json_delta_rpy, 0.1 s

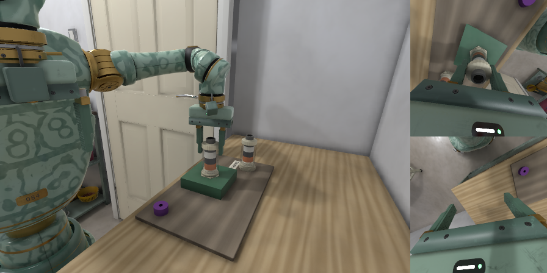R 412 -10 221, 0 0 -100, 0 100 0, 110. L 415 361 118, 0 0 -100, -91 -42 0, 47. Base. Camera 748 -65 339, -60 73 -32, 77 64 2

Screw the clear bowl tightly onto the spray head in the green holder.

{"left": {"position": {"x": -0.3, "y": -0.4, "z": -0.1}, "rotation": {"roll": -0.1, "pitch": -0.3, "yaw": 0.1}, "grip": 0.35}}
